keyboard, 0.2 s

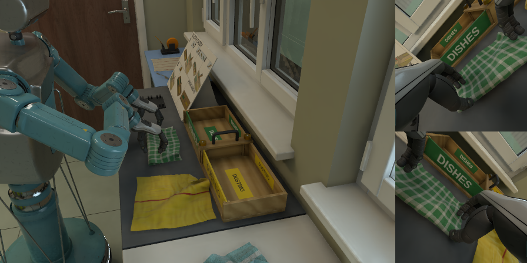R -179 687 1030, 0 100 0, 99 0 16, 37, tips 15 21 124, 21 73 126, 4 72 125. L -209 688 1195, 0 100 0, -99 0 -17, 37, tips 15 -21 125, 21 -72 126, 4 -73 125. Base. Camera 735, -1 51 86, 100 2 0

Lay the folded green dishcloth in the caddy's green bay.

R> f4 w1 x1 L> f4 w2 x1
